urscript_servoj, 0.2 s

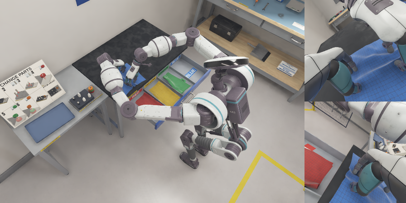R joints 128 15 -96 86 108 -49 -26, 728 219 840, 0 1 -100, 0 100 1, 28, tips 22 35 153, 30 83 155, 6 83 154. L joints 110 38 -62 66 104 -84 -64, 880 217 841, 1 0 -100, -2 100 0, 42, tips 21 -27 154, 30 -89 155, 5 -89 155. Torso joints 281. Base. Camera -5 928 2158, 31 -44 -84, -75 -66 7
servoj([2.2372, 0.2638, -1.6796, 1.4981, 1.8874, -0.8617, -0.4577]) # right
rq_move(194) # right
set_thumb([0.022, 0.035, 0.153]) # right
set_index([0.030, 0.083, 0.155]) # right
set_middle([0.006, 0.083, 0.154]) # right
servoj([1.9203, 0.6562, -1.0897, 1.1581, 1.8169, -1.4649, -1.1155]) # left
rq_move(165) # left
set_thumb([0.021, -0.027, 0.154]) # left
set_index([0.030, -0.089, 0.155]) # left
set_middle([0.005, -0.089, 0.155]) # left
set_torso([0.281])
set_base([0.000, 0.000, 0.0000])

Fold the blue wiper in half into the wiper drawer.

servoj([2.2348, 0.2624, -1.6817, 1.4946, 1.8872, -0.8633, -0.4602]) # right
rq_move(191) # right
set_thumb([0.022, 0.033, 0.153]) # right
set_index([0.030, 0.084, 0.155]) # right
set_middle([0.006, 0.084, 0.154]) # right
servoj([1.9168, 0.6540, -1.0901, 1.1514, 1.8162, -1.4642, -1.1210]) # left
rq_move(164) # left
set_thumb([0.021, -0.026, 0.154]) # left
set_middle([0.005, -0.090, 0.155]) # left
set_base([0.000, 0.000, 0.0002])
